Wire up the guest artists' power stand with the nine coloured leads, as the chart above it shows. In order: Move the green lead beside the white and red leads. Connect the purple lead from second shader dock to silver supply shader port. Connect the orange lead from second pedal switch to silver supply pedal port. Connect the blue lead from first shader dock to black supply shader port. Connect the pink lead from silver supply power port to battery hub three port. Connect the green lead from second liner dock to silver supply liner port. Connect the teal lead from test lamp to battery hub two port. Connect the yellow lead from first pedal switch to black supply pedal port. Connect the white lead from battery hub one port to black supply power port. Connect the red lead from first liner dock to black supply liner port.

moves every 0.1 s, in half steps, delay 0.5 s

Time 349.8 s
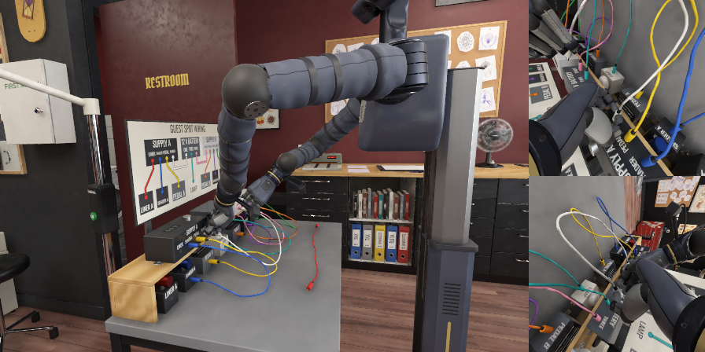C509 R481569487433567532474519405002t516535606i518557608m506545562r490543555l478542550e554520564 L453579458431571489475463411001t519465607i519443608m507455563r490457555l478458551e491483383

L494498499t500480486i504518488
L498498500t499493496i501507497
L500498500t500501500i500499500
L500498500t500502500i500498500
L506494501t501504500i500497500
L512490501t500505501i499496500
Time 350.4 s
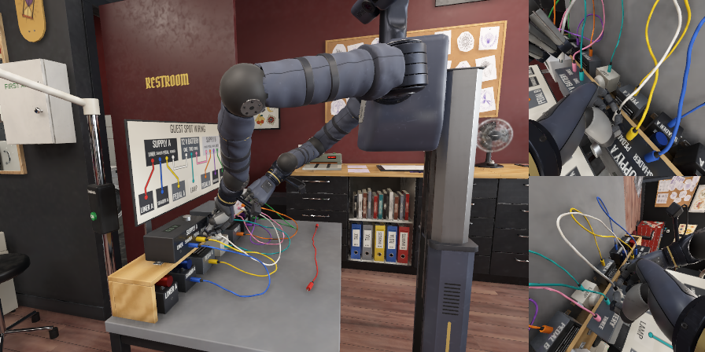C509 R481569487433567532474519405002t516535606i518557608m506545562r490543555l478542550e554520564 L453578458429570487476459412001t519465607i519443608m507455563r490457555l478458551e490482384

L520482500t499503500i499496500m500501505r500502504l500502503
L527476495t499500499m500502507r500501503l500501503
L534476484502496500500t499499499m500502508r500502506l501502505
L539482476506492501500m499500506r500501504l501501503
L541486472512486503500
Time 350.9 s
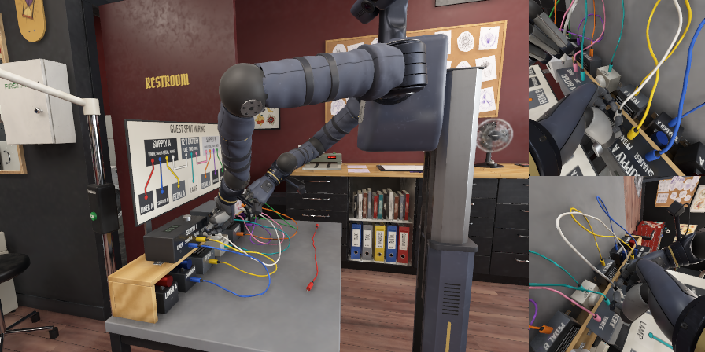C509 R481569487433567532474519405002t516535606i518557608m506545562r490543555l478542550e554520564 L454577458429569487476459412008t519470608i518439608m507455563r490457556l478458551e491482384

L537486470517478506500m500500502r500500502l500500502
R490500495 L530490463523472507500r500500502e539538436
R479502490 L523496458523470507500m500500501r500500502
R458504481 L517502454523472509500r500500502l501500502
R443506474t501505498 L515506451523472509500r500500502
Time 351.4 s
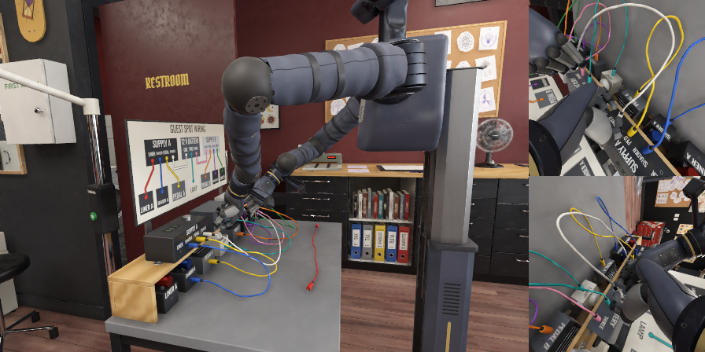C509 R481569487433567532474519405002t516535606i518557608m506545562r490543555l478542550e554520564 L463572454429569486481463409008t518469607i518437608m506456573r490460562l478460556e494483374

R440508477 L514508449523472507500
R450508482i501494496 L514506449523470507500
R463506490t501507497i501493496 L513506451523470509500
R476504495t502508496i502492496 L515504455521472508500
R488502499t501505498i501495498 L512504463517478506500
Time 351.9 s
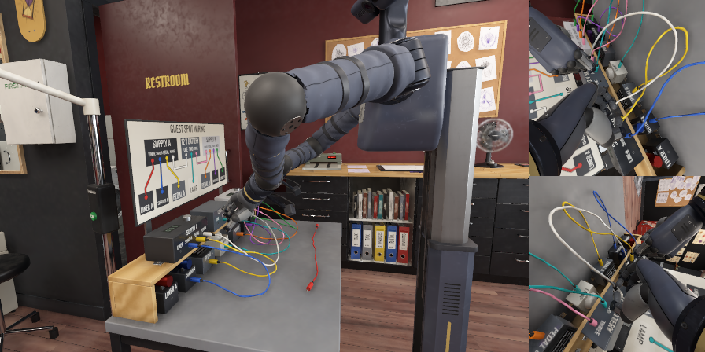C509 R471570482433567532474519405002t516535606i518557608m506545562r490543555l478542550e549520559 L469571441429568482511485402008t518469607i518437608m506457574r490460565l479461559e506493358

L509504473514484503500
L504502484
Ri501495497 L502500496502498502500
hold
Rt501504498m500500501r500500501l501500501
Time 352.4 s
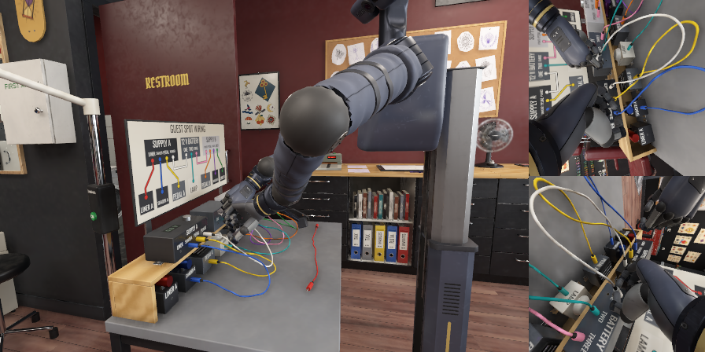C509 R464572481433567532474519405002t517535606i519557608m506545562r490543555l478542550e544519553 L472572430430568478533504406008t518469607i518437608m506457574r490460566l479461559e517498348

L500500500
hold
R500502500500500498500
R500506502499500494500
R500510502497502490500
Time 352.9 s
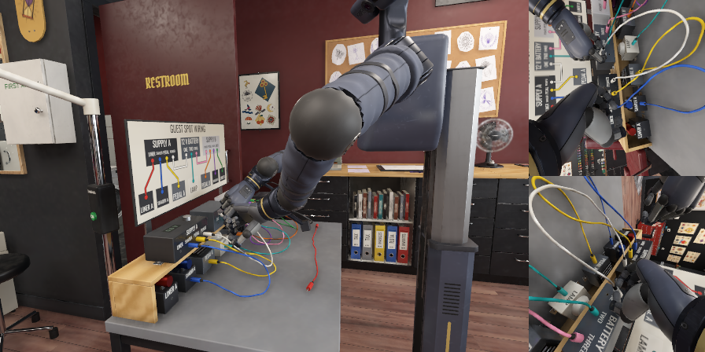C509 R464571480433567532474519405002t517535606i519557608m506545563r490543556l478542551e544519553 L473572428430568478536507407008t518469607i518437608m506457574r490460566l479461559e519499347

R500514502496504483500
R500518502494504479500
R500520504494504477500
R500520504494504479500
R498516504496502483500
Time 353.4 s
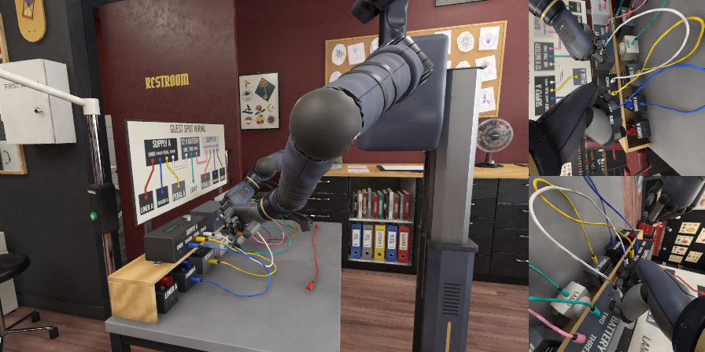C509 R464573481437571531474519405002t517535606i519557608m506545563r490543556l478542551e543518553 L473572428430568478536507407008t518469607i518437608m506457574r490460566l479461559e519499347

R496510502497502490500
R494504503
R492500503498500498500
R492498503
R494498501
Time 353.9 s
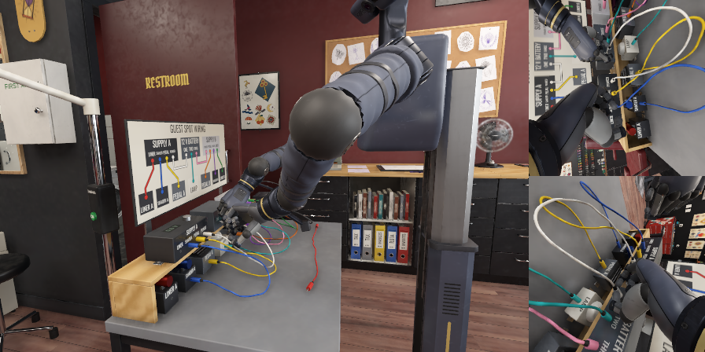C509 R464579481451582530475519405002t517535606i519557608m506545563r490543557l478542551e539515551 L473572428430568478536507407008t518469607i518437608m506457574r490460566l479461559e519499347

R496500502
Rt499505498
Rt500506497
Rt500507496i501494496
Rt501513493i502489493
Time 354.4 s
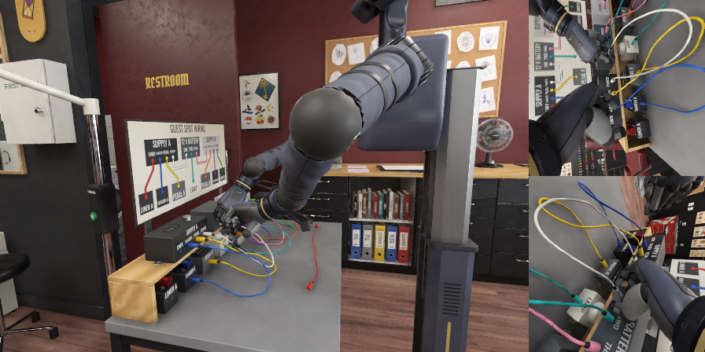C509 R462579482453583529475519405002t518534606i519557608m506545563r490543556l478542551e538514550 L473572428430568478536507407008t518469607i518437608m506457574r490460566l479461559e519499347

Rt502519488i504483488m500499501
R498500502502500504500t503524484i504478484
R496500502503500508500m500500499
R492498503503500510500t503525483
R489496505t503525482
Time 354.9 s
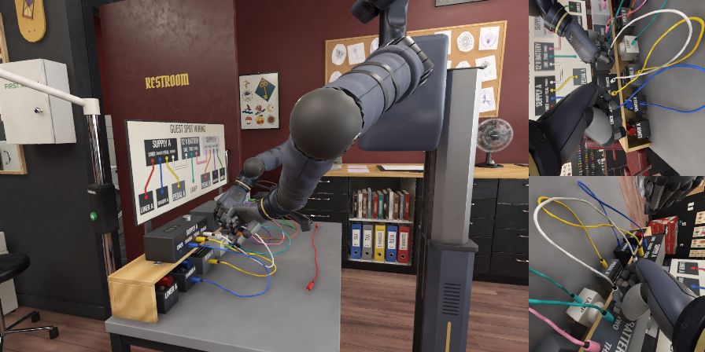C509 R462579482453583529475519405001t518535606i520557608m506545563r490543557l478542551e538514550 L473572428430568478536507407008t518469607i518437608m506457574r490460566l479461559e519499347

R489498507508500501500r500500499
R487498507519500496500
R489500505527502493500
R489500505531502491500
hold
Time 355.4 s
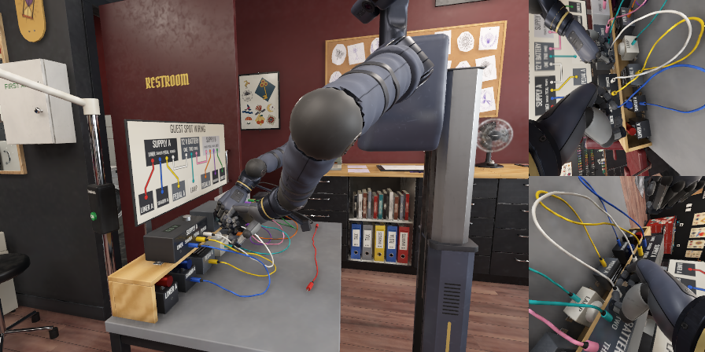C509 R462579482448580530474519405001t518535607i519557608m506545563r490543557l478542551e539516550 L473572428430568478536507407008t518469607i518437608m506457574r490460566l479461559e519499347

R491498507494500503500
R491498511473500509500e520506534
R493498511467500510500
hold
R491502507508500499500
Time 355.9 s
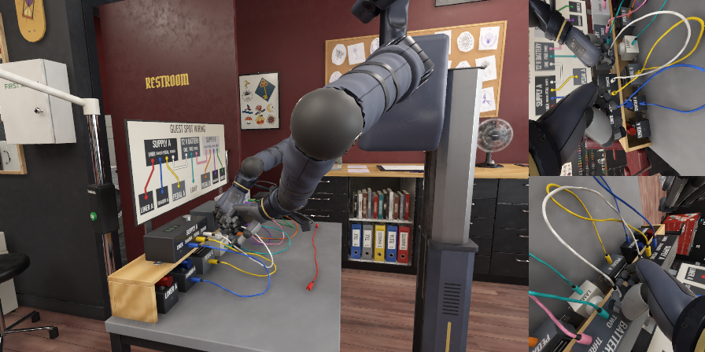C509 R461578482453576544475537410001t519535607i519557608m506545563r490543556l478542551e534513544 L473572427430568478536507407008t518469607i518437608m506457574r490460566l479461559e519499347

R489502505529500495500
R489500505535500494500
R489500507
R489498509493502505500
R491498511475500511500
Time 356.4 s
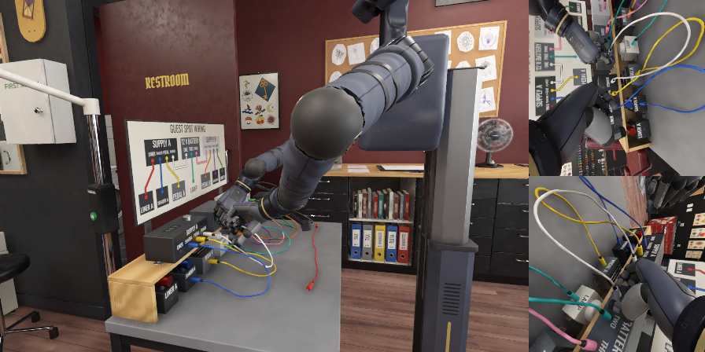C509 R461578482449579533475523406001t519535607i519557608m506545563r490543556l478542551e537514549 L473572428430568478536507407008t518469607i518437608m506457574r490460566l479461559e519499347

R491498513468500513500t500525481
R489500511483500510500
R487500509508500503500
R485500506528500497500
R483500506537498496500
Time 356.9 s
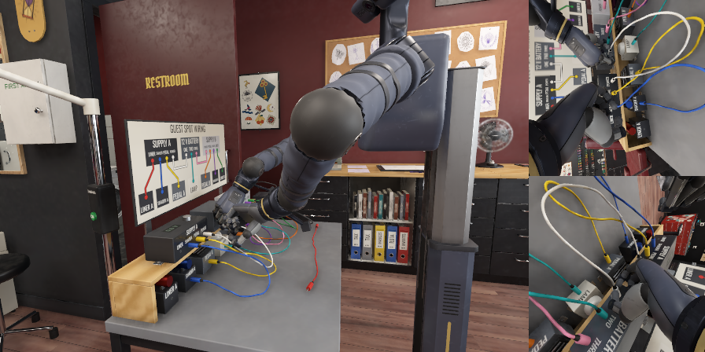C509 R461578482448577538475528408001t519535607i519557608m506545563r490543556l478542551e536514547 L473572428430568478536507407008t518469607i518437608m506457574r490460566l479461559e519499347

R487500507528498497500
R491498507514500500500
hold
hold
hold
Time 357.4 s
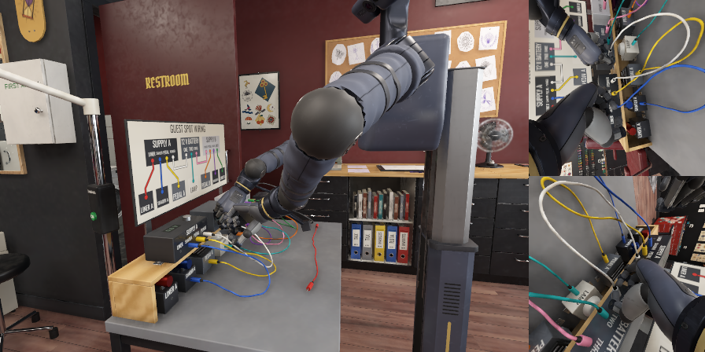C509 R460579482447573543476535410001t519535607i519557608m506545563r490543556l478542551e535513545 L473572428430568478536507407008t518469607i518437608m506457574r490460566l479461559e519499347

R493498505t499514491i502488493 L508506503500496498500
R498500502t500501500i500499500 L518512502500492498500e493510511
R500500502t500498500i499501500 L532518503500486498500
R502500500t500497500i499503500 L540522504502482498500
R504496496t500496500i499504500 L546524505502482498500
R509492495t500499500i500501500 L546524503500482498500
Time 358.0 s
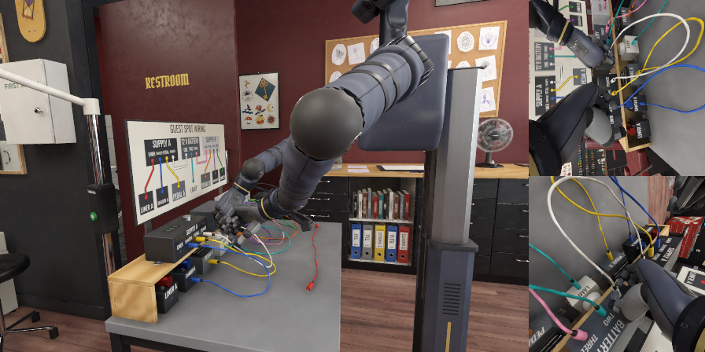C509 R460579483447571547476541412001t519535607i519557608m506545563r490543556l478542551e534513543 L473572428430568478537507407008t518469607i518437608m506457574r490460566l479461559e519499347

R519482494500504502500t500497500i500503500m500499504r500498502l500499502 L548524503500482498500
R530474497500510504500t499499500i499503500m500498507r500498506l500499503 L548524503502482498500
R553474508497520506500m500498507r500500505l501497504 L546524505502482498500
R572478520495530508500m500500506r500500503l501499505e529518533 L546524505500482498500
R579488531495534510500t499500499m500501504r500500502l500499504e538524536 L546524505500482498500e507540531
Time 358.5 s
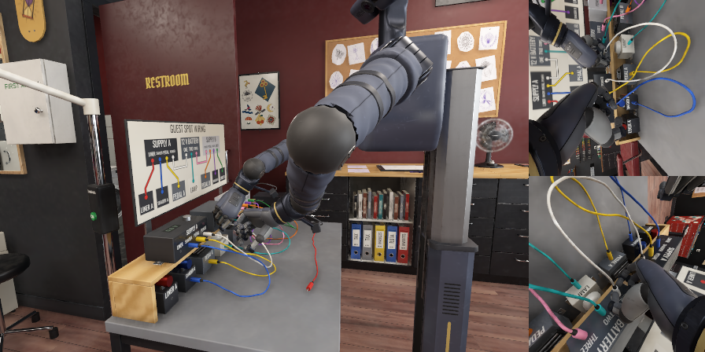C509 R460578482447570547476541412006t519531607i518560608m506545563r490543556l478542551e534513543 L483578428435570470549508413008t518469607i518437608m506457574r490460566l479461559e519507352

R578498541495534511500m500500502r500500502l500500503e545530533 L546522503500480498500
R573512550495536511500m500500502r500500502e553532534 L546518503502480498500
R568524556495536511500r500500502l500500501 L550516503502482498500
R566528557497536510500m500501501r500500502 L550514505500482498500
R564528559497534510500 L550514505500482498500
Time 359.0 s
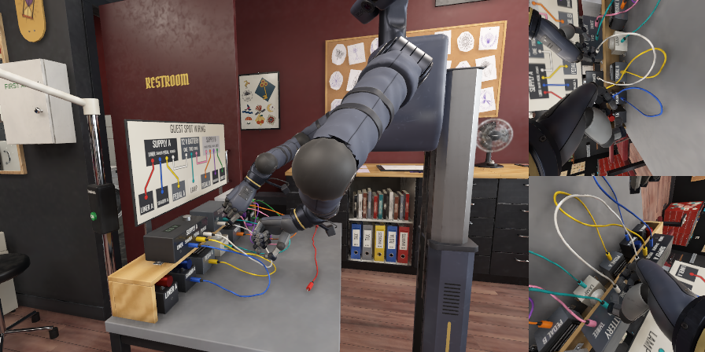C509 R473572485452569554459537416008t518530607i518563608m506543572r490541562l479539557e540517551 L496585429442571460563508423008t518469607i518437608m506457574r490460566l479461559e521519358

R564526561495534511500r500499501 L550514503502482498500
R564528561495536511500 L550514503502482498500
R564528559497536510500e556516524 L550512505500482498500
R564528559497534510500e554512524 L548514505500482498500e546538517
R564526559495534511500e558510524 L542520505500484498500e557538510
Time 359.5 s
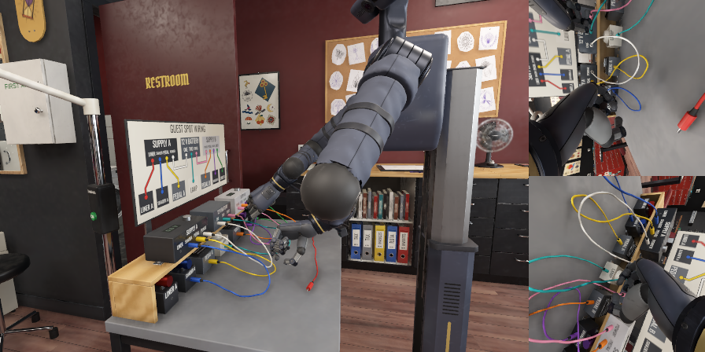C509 R492576499464568564431527433008t517530606i518564608m506543574r490541565l478539559e555525559 L509589430451573452576508435008t518469607i518437608m506457574r490460566l479461559e527529365

R566524559495536511500e560510523 L536524504502486498500e557532508
R568520560495536511500e558506520 L524528505502490500500e549524507
R568520560497534510500 L515530506500494500500e544520507
R568518558497534510500 L506526505e534512504
R568516558495536511500 L502520504e524508501
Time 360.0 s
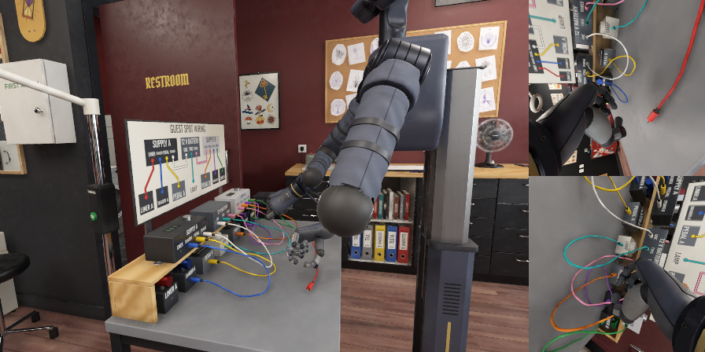C509 R512584517480569570410515460008t517530606i518564608m506544574r490540566l478539559e571529567 L523594430462575445586507450008t518469607i518437608m506457574r490460566l479461559e538539370

R570516558495536511500 L500512502e518504498
R570516558495534510500 L502506500e514504498
R570516558495534510500 Le508502497
R568518560495534510500 L500502500
R562524559497528508500
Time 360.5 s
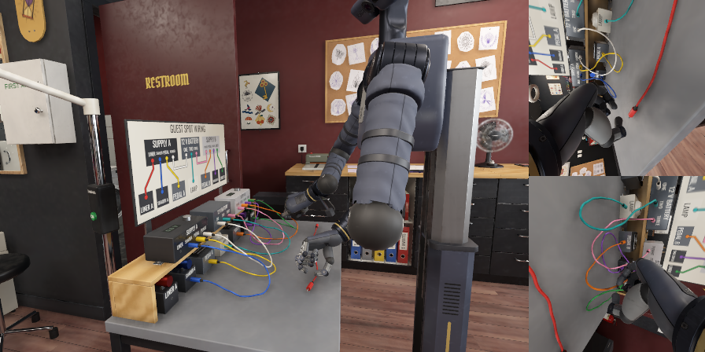C509 R529589531494571570401505487008t517530606i518564608m506544574r490540566l478539559e587529572 L527600432465575444589507454008t518469607i518437608m506457574r490460566l479461559e548543371

R552530556497522506500 L500500500
R533536546500512504500
R518536536500504502500
R508524521
R503512510
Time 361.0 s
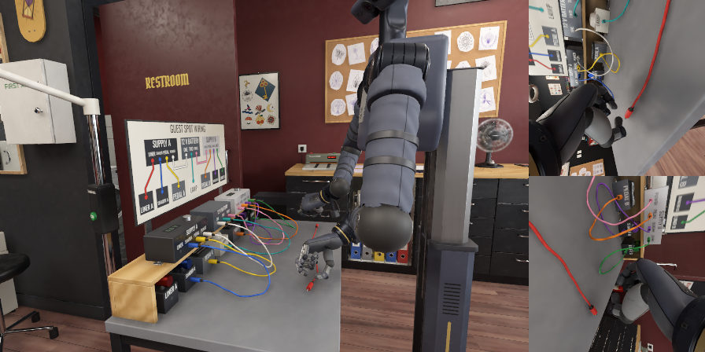C509 R548594547509575566402495519008t517530606i518564608m506544574r490540566l478539559e601525578 L527602432465575444589507454008t518469607i518437608m506457574r490460566l479461559e550544371

R500504502
hold
hold
hold
hold
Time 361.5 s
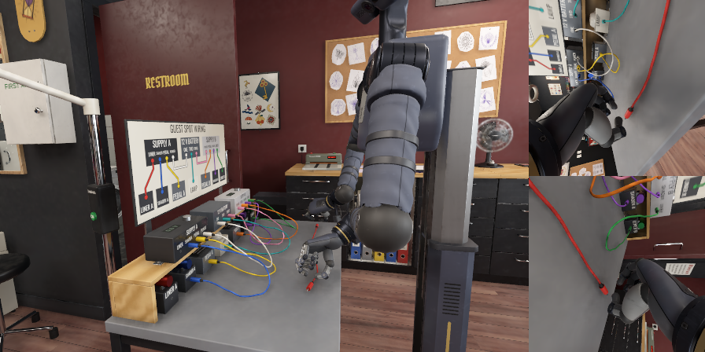C509 R555602557512575564404493526008t517530606i518564608m506544574r490540566l478539559e605522579 L527602432465575444589507454008t518469607i518437608m506457574r490460566l479461559e550544371

R500500500 B500500501
R502500500500502500500 L500500502 B500500503
R504500502 B500500506
R506500503 L498500504500502500500 B500500509
R508500503500502500500 L497500506 B500500511
R512500503500504500500 L497500508500504500500 B500500514
R513498506500504500500 L497500510500504500500 B500500516
R517498508500504500500 L496500512502504500500 B500500518
